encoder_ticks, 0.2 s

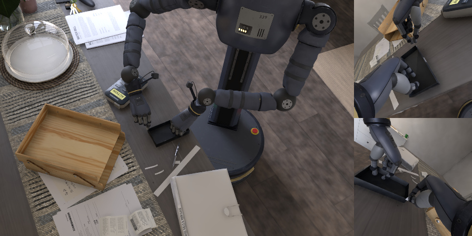R joints -23 51 -3 103 -84 28 122, 415 -318 51, 25 23 -94, 76 55 34, 0, tips 15 43 124, 16 54 125, 6 45 65, -10 42 58, -22 41 53. L joints 30 -2 -77 84 9 -61 36, 381 -189 19, 0 -1 -100, -70 72 0, 6, tips 15 -31 124, 15 -62 125, 7 -43 74, -10 -40 66, -21 -39 59. Torso joints 759. Camera 1285 -43 1433, -56 -10 -82, -26 96 7
1785,2631,2015,3219,1097,2368,3435,0,15,43,124,16,54,125,6,45,65,-10,42,58,-22,41,53,2391,2030,1171,3004,2148,1353,2454,6,15,-31,124,15,-62,125,7,-43,74,-10,-40,66,-21,-39,59,759

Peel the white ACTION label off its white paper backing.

1791,2624,2012,3209,1103,2373,3424,0,16,49,123,17,48,123,6,45,65,-10,42,58,-22,41,53,2389,2031,1169,2992,2145,1362,2454,8,15,-30,125,15,-63,125,7,-43,74,-10,-40,66,-21,-39,60,758
